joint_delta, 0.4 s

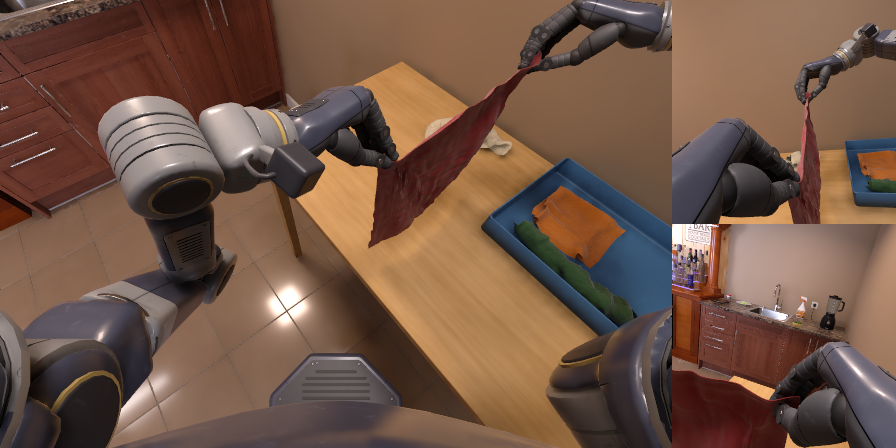R joints 67 86 -70 64 139 -77 -37, 539 -302 1245, -2 62 -79, 72 55 42, 0, tips 14 48 121, 22 55 125, 4 54 125, -13 49 121, -27 51 109. L joints 0 44 -27 134 37 -97 42, 353 -59 1247, 9 -62 -78, -81 42 -42, 0, tips 18 -44 125, 22 -52 126, 5 -43 124, -13 -47 122, -28 -49 110. Torso joints 677. Base. Head 0 60. Camera 100 -2 1521, 50 0 -87, 0 -100 0

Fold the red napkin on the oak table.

Rt504517491i498485493m500494497r500500500l500500500 L500501501500500499500500t501471486i498519492m500504497r500499500l500500500 B500500500
